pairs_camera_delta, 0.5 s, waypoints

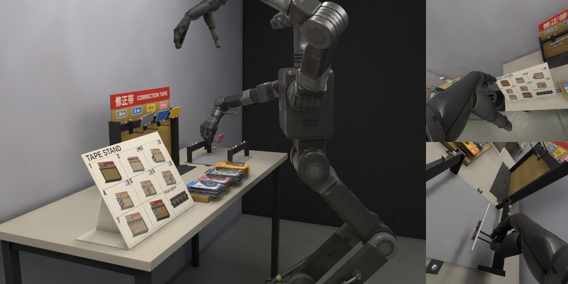R -20 0 2426, -14 95 28, -54 17 -82, 3, tips 15 36 124, 24 54 126, 6 55 125, -10 40 66, -21 39 59. L -43 -291 1346, 1 98 19, 100 0 -4, 96, tips 15 12 123, 21 -106 124, 4 -106 125, -13 -107 122, -28 -104 102. Base. Camera 542, -1 -98 -19

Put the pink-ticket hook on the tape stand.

R: position x=+0 y=-20 z=-5 grip=-3 thumb thumb_x=+0 thumb_y=+7 thumb_z=+0 index index_x=+0 index_y=-3 index_z=-1 middle middle_x=+0 middle_y=-3 middle_z=+0 ring ring_x=+0 ring_y=+0 ring_z=+0 little little_x=+0 little_y=+0 little_z=+0 | L: position x=+0 y=+0 z=+0 rotation rx=+0.1 ry=+0.0 rz=+0.0 | base forward=+0 left=+0 turn_left=+0.0
